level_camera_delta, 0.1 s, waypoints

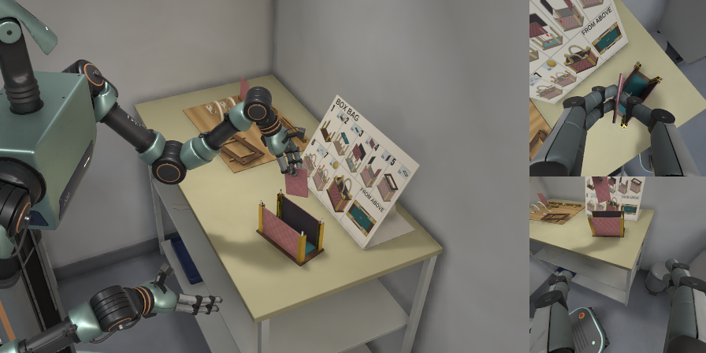R -155 1035 894, 56 50 66, 76 0 -65, 126, tips 0 -75 146, 12 74 147, -12 74 147. L 94 997 1290, 43 90 1, -24 13 -96, 0, tips 0 9 145, 12 -7 146, -12 -9 146. Base. Camera 1251, 1 62 78, 100 -1 0

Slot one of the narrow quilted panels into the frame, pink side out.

R500500500 L510500490500485502501t500492496i500507497m500505498 B500500500
